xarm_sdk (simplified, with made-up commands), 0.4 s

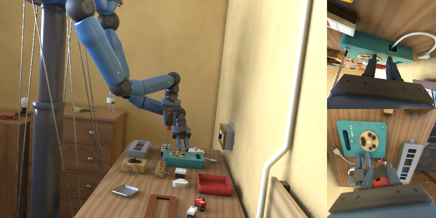R 441 167 190, 0 1 -100, -96 -29 0, 33. L 527 174 60, 19 -68 -70, 97 26 1, 29. Base. Camera 532 -1525 489, -7 99 -14, 99 9 9
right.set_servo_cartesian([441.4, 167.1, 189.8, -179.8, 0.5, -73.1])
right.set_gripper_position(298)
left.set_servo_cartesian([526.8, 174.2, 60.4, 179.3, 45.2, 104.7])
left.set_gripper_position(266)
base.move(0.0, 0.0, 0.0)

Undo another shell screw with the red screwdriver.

right.set_servo_cartesian([441.3, 167.3, 189.5, -179.7, 0.5, -126.3])
right.set_gripper_position(0)
left.set_servo_cartesian([526.5, 174.2, 58.8, 179.3, 45.0, 104.6])
base.move(-0.1, 0.0, 0.0)
